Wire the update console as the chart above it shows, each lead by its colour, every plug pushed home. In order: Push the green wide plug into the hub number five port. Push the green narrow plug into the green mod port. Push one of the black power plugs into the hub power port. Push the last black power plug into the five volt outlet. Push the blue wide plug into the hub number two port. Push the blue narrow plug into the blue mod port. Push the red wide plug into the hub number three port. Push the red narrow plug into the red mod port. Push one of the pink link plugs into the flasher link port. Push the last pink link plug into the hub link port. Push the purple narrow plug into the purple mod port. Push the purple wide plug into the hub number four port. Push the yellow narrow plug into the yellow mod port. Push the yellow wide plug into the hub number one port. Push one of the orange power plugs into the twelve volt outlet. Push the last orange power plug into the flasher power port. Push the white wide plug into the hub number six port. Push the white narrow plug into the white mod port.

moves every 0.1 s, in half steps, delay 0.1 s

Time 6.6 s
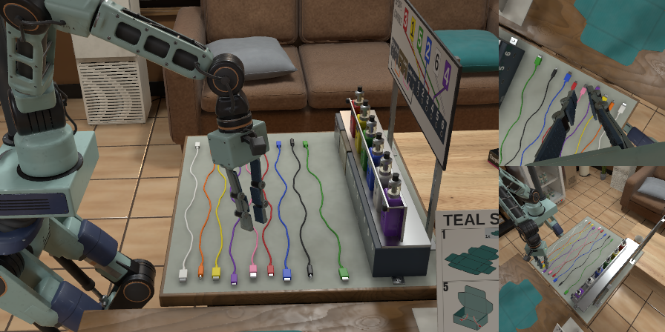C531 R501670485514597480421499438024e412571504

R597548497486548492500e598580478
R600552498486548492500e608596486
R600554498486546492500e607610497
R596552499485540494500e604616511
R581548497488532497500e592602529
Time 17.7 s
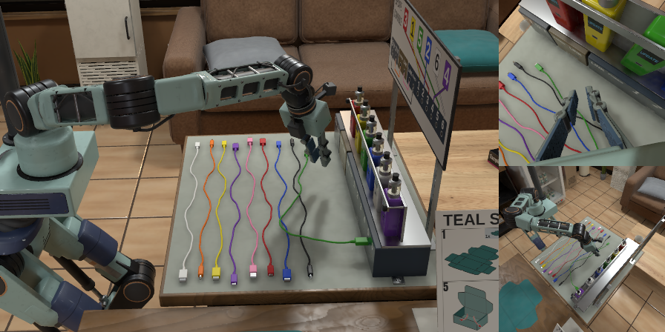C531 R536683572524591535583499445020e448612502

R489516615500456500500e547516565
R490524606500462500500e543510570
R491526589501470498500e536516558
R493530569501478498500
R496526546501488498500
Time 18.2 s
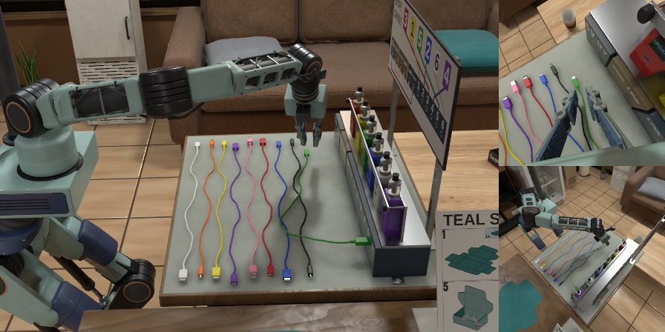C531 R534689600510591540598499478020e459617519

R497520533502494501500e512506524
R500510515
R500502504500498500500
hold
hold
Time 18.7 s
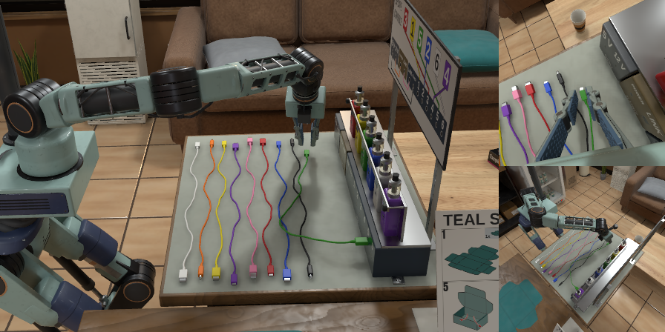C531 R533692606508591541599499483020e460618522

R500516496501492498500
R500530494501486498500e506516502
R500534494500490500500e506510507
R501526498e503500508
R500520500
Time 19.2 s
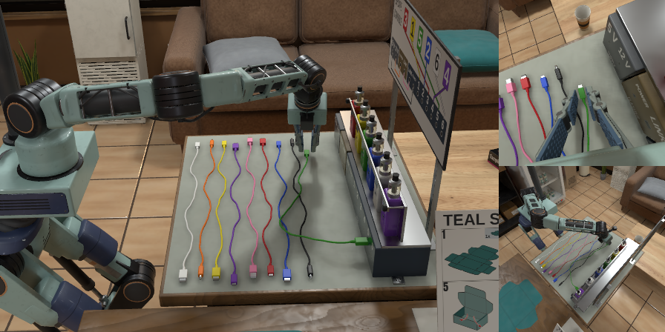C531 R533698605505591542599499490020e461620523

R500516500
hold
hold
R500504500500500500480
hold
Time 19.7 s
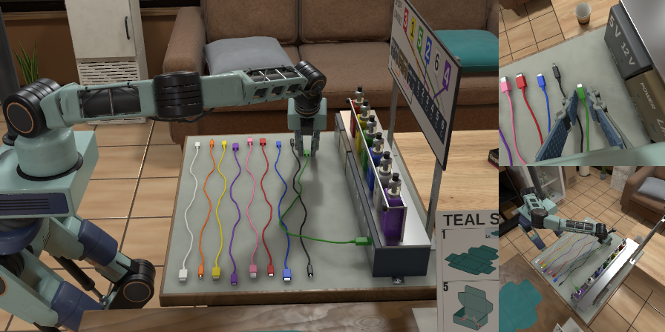C531 R533700605506591542599499490020e461620523

hold
hold
hold
hold
hold
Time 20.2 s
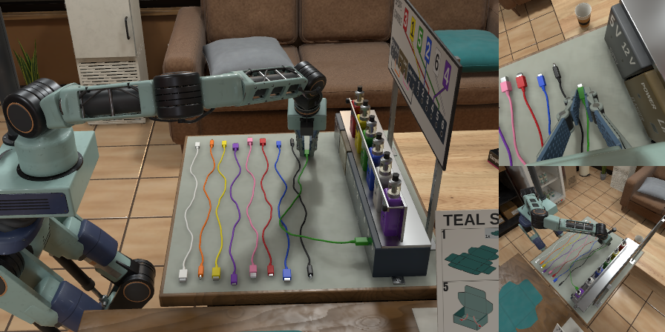C531 R533700605506591542599499490012e461620523

hold
R502486494
R504466484500502500500
R503446471500516500500
R504436460500532500500
R505440452499542502500
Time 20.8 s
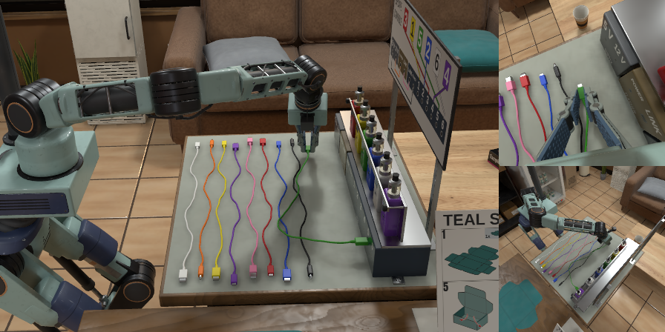C531 R534692600509591541598498481012e457612518

R507452447501546503500
R508464445502548501500
R509470443500548500500
R507474447500548500500
R509478447499548502500
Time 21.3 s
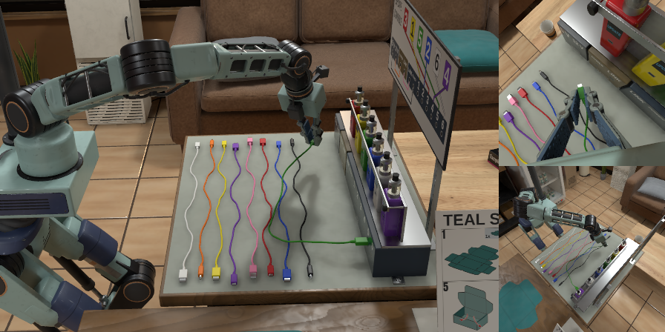C531 R536681586526590534581499441012e447597512

R508478449499548502500
R510480450498548499500
R510480450498548499500
R511478448500548500500
R513478447500548500500
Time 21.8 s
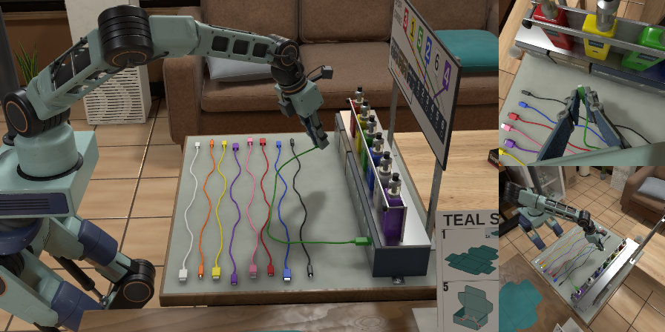C531 R538675572538590519547499412012e439584516

R516478446498548499500
R524480447498544499500e498492510
R532484450500540500500e510514496
R539496458500532500500e523524501
R543504475498522499500e530530506
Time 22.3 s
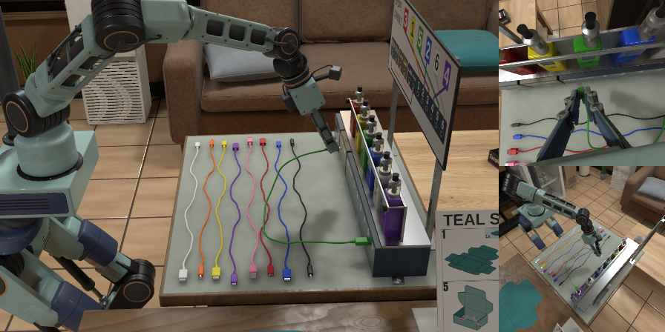C531 R544670558543590503508499400012e440583519

R537508489498512499500e529530503
R528508496e524528499
R516506498
R504504500500500500500
hold
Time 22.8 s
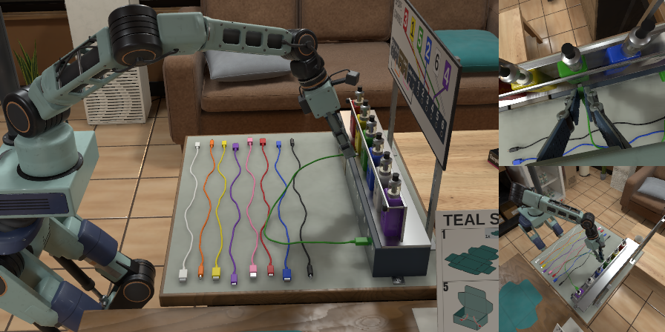C531 R552672556543590499500499400012e445589519

hold
hold
R504498500
R509498499
R508500501
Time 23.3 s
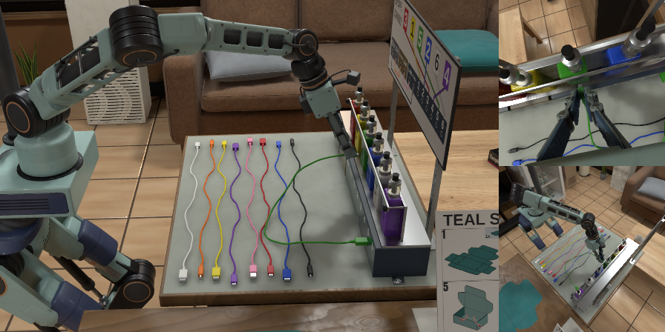C531 R553671555543590499500499400012e445589519

R508500501501500498500
R509498499
R511500500
R515500500
R520500500
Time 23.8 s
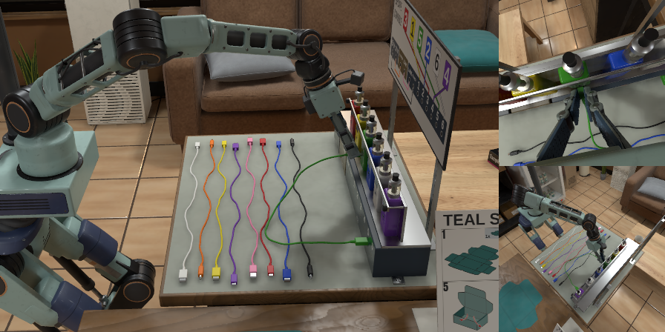C531 R554671556543590499500499400012e447591520

R523500501501500498500
R523500501
R517500501
hold
hold
R509500499
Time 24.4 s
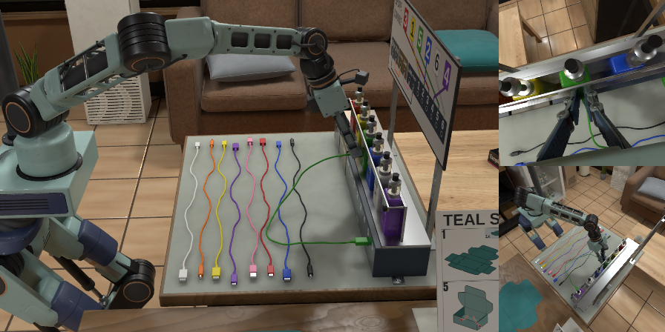C531 R556671556541591499500499400012e448592521

R500500500500500494510
R500500500500500496508
R500500500501500498500
hold
hold
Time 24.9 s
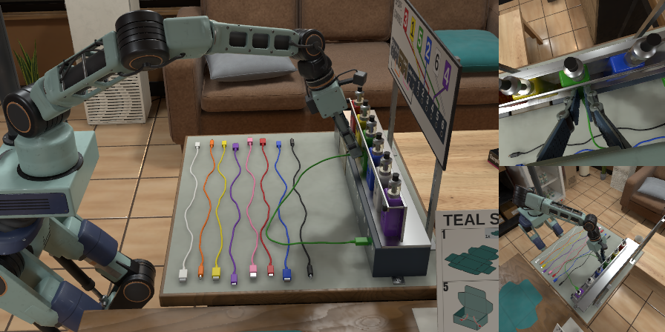C531 R555671556543590500500499400012e447591520

hold
hold
hold
R498498499
R489486500
R478470495
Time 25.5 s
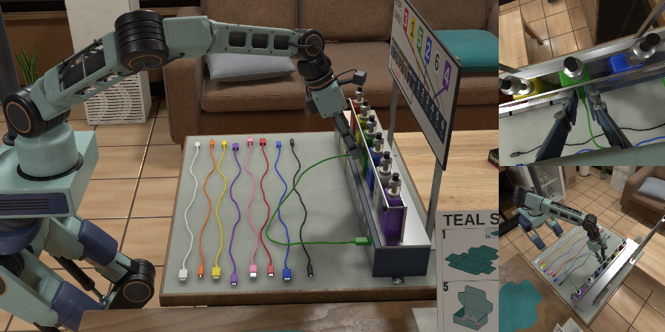C531 R555670556543590500500499400020e446590520

R462460476500508500500
R452460454500520500497
R452472432500532500497
R460490418499542502500
R468504415501546503500
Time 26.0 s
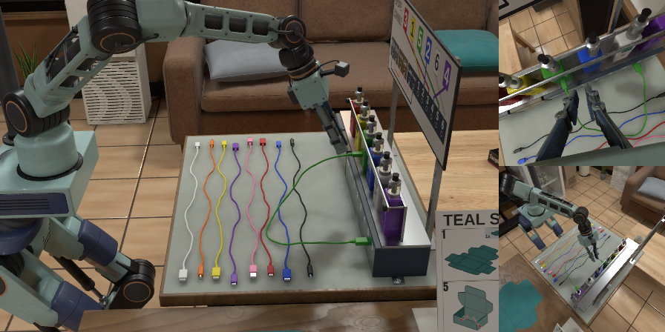C531 R543662542543590490478499402017e435579517

R474508422500546500500e484490491
R473508424500548500500e490496492
R475508429499548502500e497502492
R476508432499546502500e500508489
R477508434500546500500e502508490
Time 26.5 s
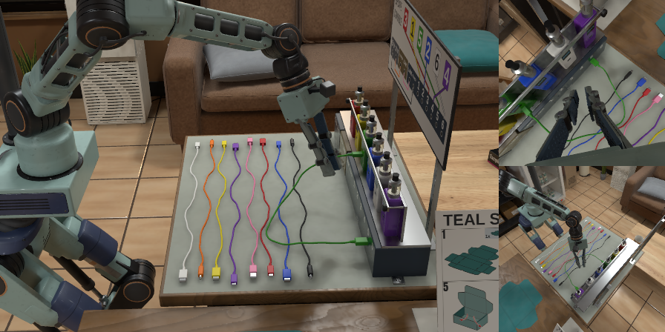C531 R536664522534590473439500421017e432578514

R478510432500548500500e506514485
R477514434499546502500e511518485
R477524436499546502500e512524486
R478530439498546499500e517532481
R479542441500546500500e520534482
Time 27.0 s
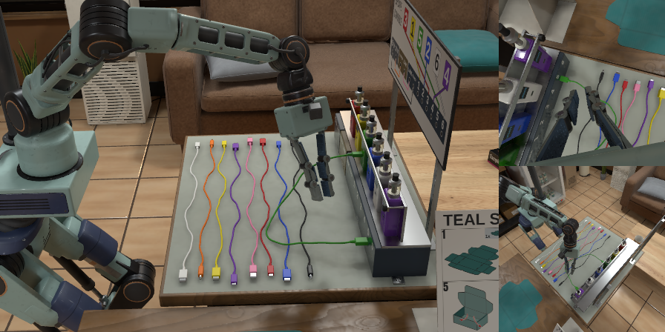C531 R530669504520590461411500455017e434584509

R480550444500546500500e526542480
R483556452499544502500e526550478
R485562457500540500500e527550483
R487560464498532499500e522552479
R488554471498526499500e517548479
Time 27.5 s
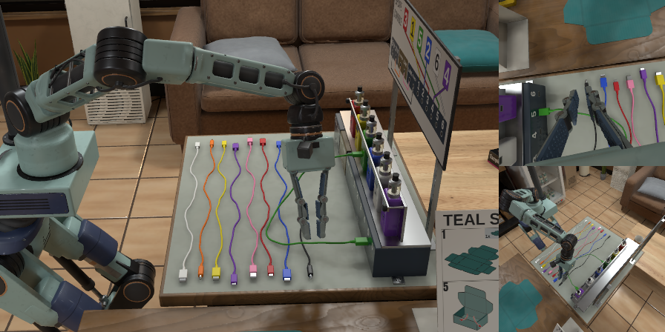C531 R526685491504590457400500492017e441597504

R491540479500516500500
R494530484500508500500
R497516492500504500500
hold
hold
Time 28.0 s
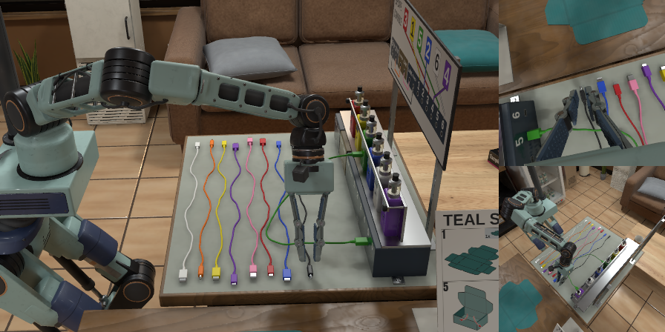C531 R524691488500590457400500501017e442602502

hold
R501508503
R502516505
R502522505
R502522505
R500524504
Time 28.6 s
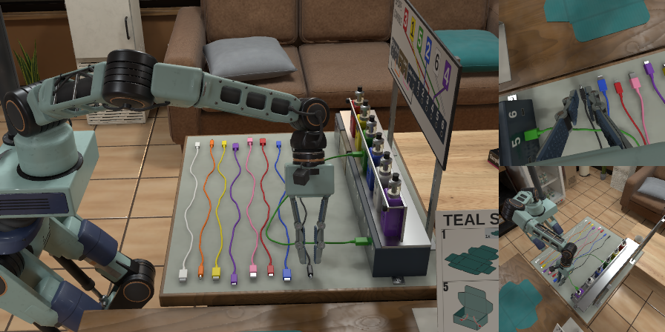C531 R525695489500590457400500501017e444604502

R501524503
R500520500
R500514500
R500508500
hold
